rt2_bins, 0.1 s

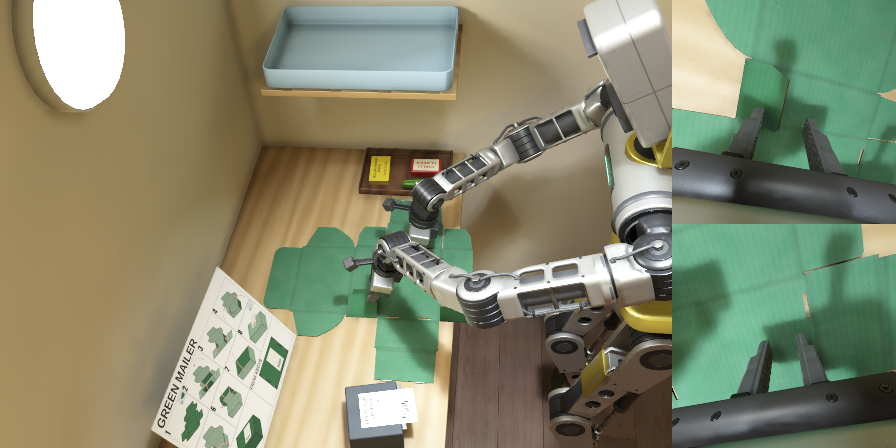R 497 -119 37, 21 0 -98, 1 -100 0, 29. L 579 14 54, 31 -16 -94, 1 -98 17, 46. Base. Camera 374 1007 1421, 18 -65 -74, -98 -15 -11

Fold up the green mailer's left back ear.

0 117 112 130 128 131 128 214 115 126 124 137 133 127 103 128 128 128
